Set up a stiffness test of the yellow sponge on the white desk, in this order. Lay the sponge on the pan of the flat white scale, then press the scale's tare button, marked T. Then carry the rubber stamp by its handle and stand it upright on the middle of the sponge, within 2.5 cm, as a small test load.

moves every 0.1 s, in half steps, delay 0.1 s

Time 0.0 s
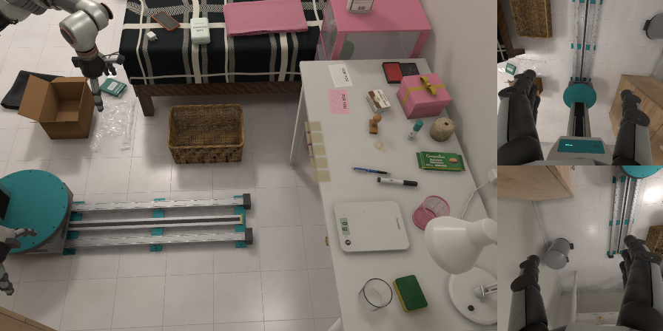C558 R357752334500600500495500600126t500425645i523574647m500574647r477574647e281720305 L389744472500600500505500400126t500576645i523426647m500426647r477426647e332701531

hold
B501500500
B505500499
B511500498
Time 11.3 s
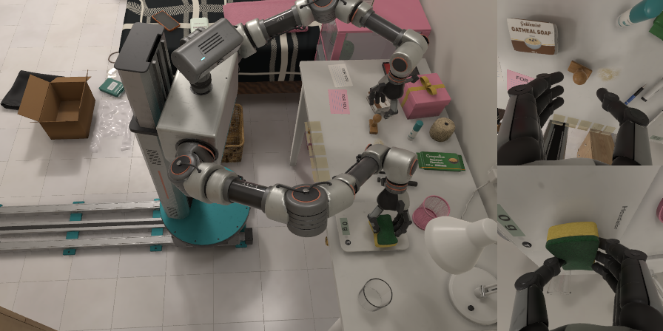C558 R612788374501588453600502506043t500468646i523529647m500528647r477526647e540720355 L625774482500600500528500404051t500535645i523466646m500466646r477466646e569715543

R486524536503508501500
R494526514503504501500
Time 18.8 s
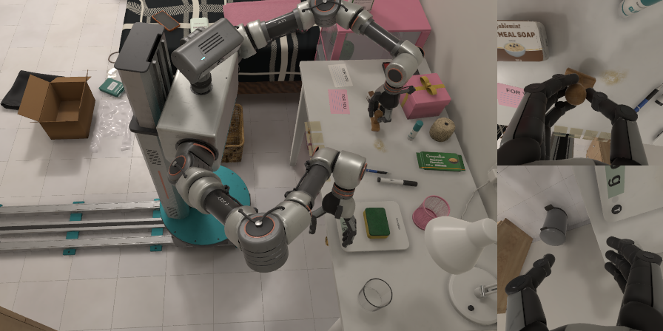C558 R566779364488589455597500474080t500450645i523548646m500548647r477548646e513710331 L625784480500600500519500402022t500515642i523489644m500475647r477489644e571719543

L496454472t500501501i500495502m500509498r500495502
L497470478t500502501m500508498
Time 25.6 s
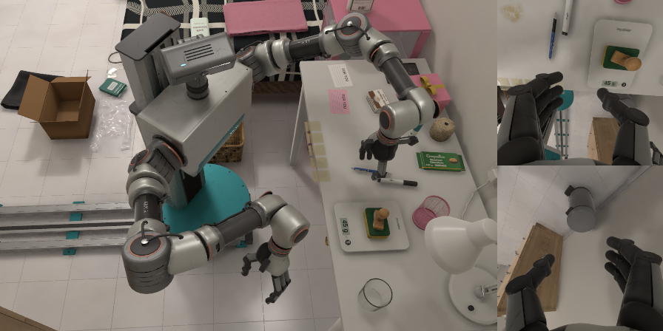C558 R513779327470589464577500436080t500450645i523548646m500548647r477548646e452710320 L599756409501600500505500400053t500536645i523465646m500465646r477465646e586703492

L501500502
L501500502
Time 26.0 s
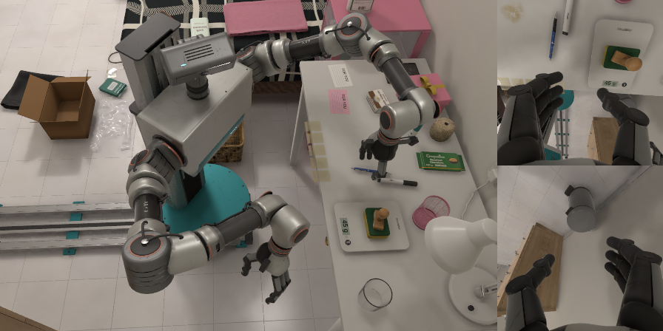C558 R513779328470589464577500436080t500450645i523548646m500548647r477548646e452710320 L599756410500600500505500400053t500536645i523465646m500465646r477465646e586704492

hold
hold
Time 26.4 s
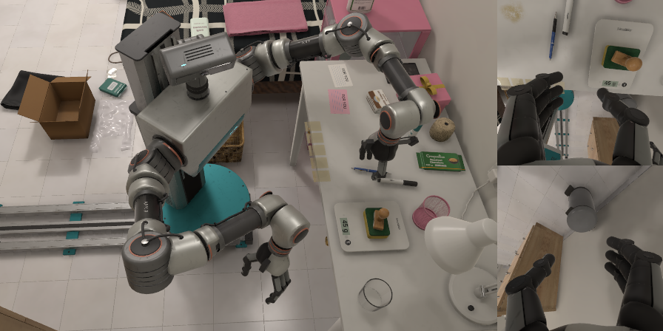C558 R513779327470589464577500436080t500450645i523548646m500548647r477548646e452710320 L599756410500600500505500400053t500536645i523465646m500465646r477465646e586704492

hold
hold
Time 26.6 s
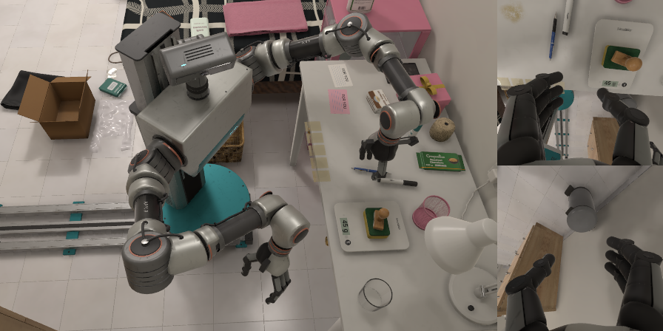C558 R513779327470589464577500436080t500450645i523548646m500548647r477548646e452710320 L599756410500600500505500400053t500536645i523465646m500465646r477465646e586704492

done
